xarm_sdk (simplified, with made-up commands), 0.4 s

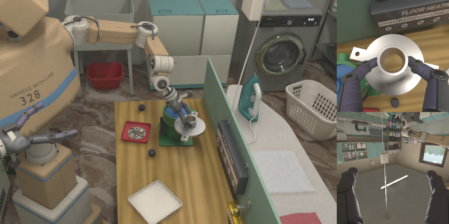R 364 -211 619, 23 97 -7, -97 24 4, 126, tips 0 -74 146, 0 74 147. L 504 395 236, 53 25 -81, 43 -90 1, 46, tips 0 31 146, 0 -31 146. Base. Camera 926 -703 1226, -34 70 -63, 88 47 5
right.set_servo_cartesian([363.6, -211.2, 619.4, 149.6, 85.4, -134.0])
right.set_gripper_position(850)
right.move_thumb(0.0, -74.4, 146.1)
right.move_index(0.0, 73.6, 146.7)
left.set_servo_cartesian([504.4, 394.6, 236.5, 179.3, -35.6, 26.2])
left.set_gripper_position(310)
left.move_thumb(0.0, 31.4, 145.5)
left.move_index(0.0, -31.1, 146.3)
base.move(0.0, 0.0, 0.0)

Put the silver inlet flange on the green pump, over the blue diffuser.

right.set_servo_cartesian([363.5, -211.1, 619.4, 150.4, 85.4, -133.3])
left.set_servo_cartesian([445.4, 470.3, 272.0, 180.0, -35.9, 37.3])
left.set_gripper_position(209)
left.move_thumb(0.0, 3.8, 135.8)
left.move_index(0.0, 9.8, 129.4)
